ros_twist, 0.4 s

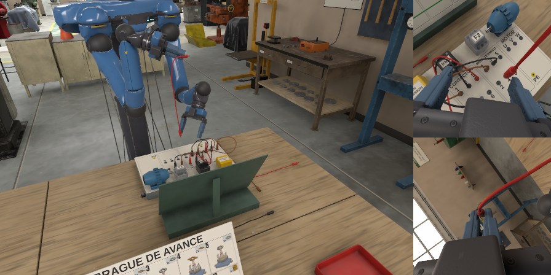R 540 -104 592, 68 64 -36, -47 1 -88, 10. L 530 -74 214, 16 -59 -79, -97 -26 0, 94. Base. Camera 1352 -808 846, -60 62 -51, 73 69 -2

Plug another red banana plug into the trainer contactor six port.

right_twist: {linear: {x: -0.001, y: -0.002, z: -0.001}, angular: {x: 0.01, y: 0.00, z: 0.01}}
right_gripper: {position: 0.000}
left_twist: {linear: {x: 0.000, y: 0.000, z: 0.000}, angular: {x: 0.00, y: 0.00, z: 0.00}}
left_gripper: {position: 0.094}
cmd_vel: {linear: {x: 0.000, y: 0.000}, angular: {z: 0.000}}
